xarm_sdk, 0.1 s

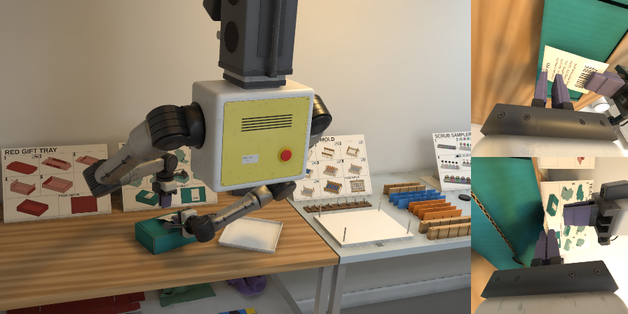R 399 71 107, 96 20 -19, 19 4 98, 0. L 483 92 136, 0 0 -100, -98 -20 -1, 12. Base. Camera -1192 662 985, 83 -43 -34, -44 -90 5
right.set_servo_cartesian([398.9, 71.4, 106.6, 101.0, -0.2, 102.0])
right.set_gripper_position(4)
left.set_servo_cartesian([483.1, 92.5, 136.3, -179.7, 0.2, -78.2])
left.set_gripper_position(105)
base.move(0.0, 0.0, 0.0)

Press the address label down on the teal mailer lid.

right.set_servo_cartesian([395.1, 70.5, 94.5, 110.7, -0.3, 101.9])
right.set_gripper_position(1)
left.set_servo_cartesian([479.8, 88.6, 105.3, -179.7, 0.1, -78.3])
base.move(0.1, 0.0, 0.0)
